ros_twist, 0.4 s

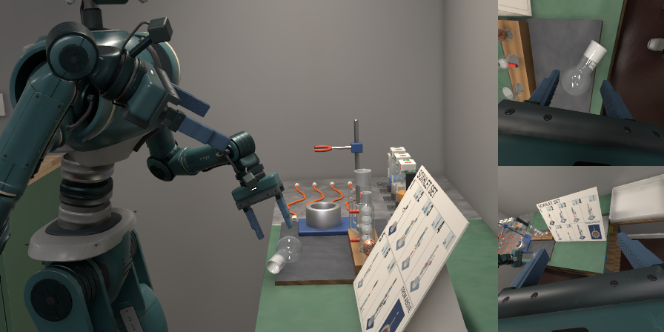R 339 -400 447, 70 48 -53, 40 -88 -27, 110. L 341 213 105, 37 -7 -93, -93 8 -37, 66. Base. Camera 546 -1320 580, -16 97 -20, 99 15 -6

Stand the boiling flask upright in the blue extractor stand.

right_twist: {linear: {x: 0.000, y: 0.000, z: 0.000}, angular: {x: 0.00, y: 0.00, z: 0.00}}
right_gripper: {position: 0.110}
left_twist: {linear: {x: -0.006, y: -0.062, z: -0.032}, angular: {x: 0.51, y: 0.12, z: -0.41}}
left_gripper: {position: 0.066}
cmd_vel: {linear: {x: 0.000, y: 0.000}, angular: {z: 0.000}}
